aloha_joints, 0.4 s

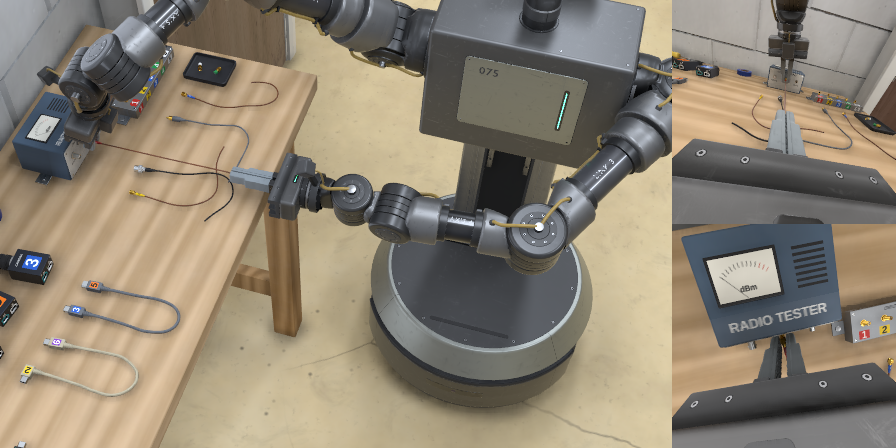R joints -32 138 -6 70 -70 39 -2, 416 -717 50, -15 -25 -96, -99 0 15, 8. L joints 76 -24 -88 70 -2 -5 -105, 414 -438 47, 3 -100 -1, -100 -3 0, 0. Torso joints 521. Camera 1408 39 1358, -58 -17 -80, -29 96 0
[1.321, -0.413, -1.535, 1.221, -0.034, -0.090, -1.838, 0.00, -0.551, 2.409, -0.107, 1.223, -1.227, 0.675, -0.041, 0.08, 0.521]

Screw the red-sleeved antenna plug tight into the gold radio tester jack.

[1.322, -0.412, -1.534, 1.222, -0.035, -0.089, -1.837, 0.03, 0.083, 2.108, -0.216, 1.618, -1.067, 0.253, 0.187, 0.04, 0.520]
